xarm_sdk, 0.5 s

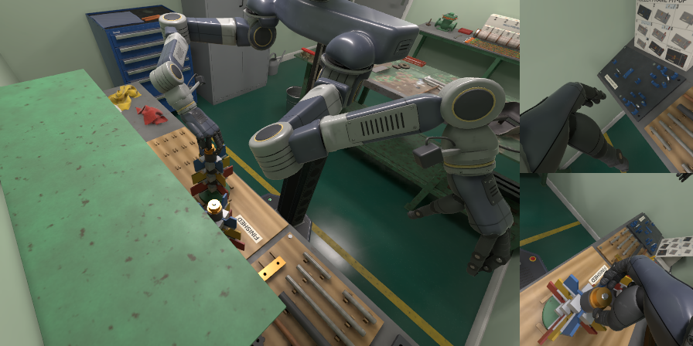R 399 39 260, 0 0 -100, -49 87 0, 39, tips 15 20 124, 24 74 126, 7 74 125, -10 40 66, -22 39 59. L 179 620 424, 0 0 -100, 2 -100 0, 96, tips 15 12 123, 21 -106 124, 4 -106 125, -13 -107 122, -28 -104 102. Base. Camera 584 617 791, -38 -56 -74, -86 50 7
right.set_servo_cartesian([399.2, 39.3, 259.8, -179.9, -0.3, -150.6])
right.set_gripper_position(345)
right.move_thumb(14.6, 19.8, 124.4)
right.move_index(23.6, 73.8, 125.9)
right.move_middle(6.6, 73.8, 125.2)
right.move_ring(-10.0, 40.3, 66.1)
right.move_little(-21.5, 39.2, 59.3)
left.set_servo_cartesian([179.1, 619.6, 423.8, 179.9, 0.2, 1.2])
left.set_gripper_position(850)
left.move_thumb(15.1, 12.0, 123.1)
left.move_index(21.1, -105.7, 124.2)
left.move_middle(4.0, -106.2, 125.3)
left.move_ring(-12.5, -106.9, 121.5)
left.move_little(-28.1, -104.4, 102.2)
base.move(0.0, 0.0, 0.0)

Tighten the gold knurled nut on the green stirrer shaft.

right.set_servo_cartesian([397.5, 38.9, 259.1, -179.9, -0.1, -91.6])
right.set_gripper_position(347)
right.move_thumb(14.8, 19.1, 124.4)
right.move_middle(6.6, 74.0, 125.1)
right.move_ring(-10.1, 40.4, 65.9)
right.move_little(-21.4, 39.4, 59.2)
left.set_servo_cartesian([179.1, 620.3, 422.8, 179.9, 0.2, 1.2])
base.move(0.1, 0.1, 0.0)
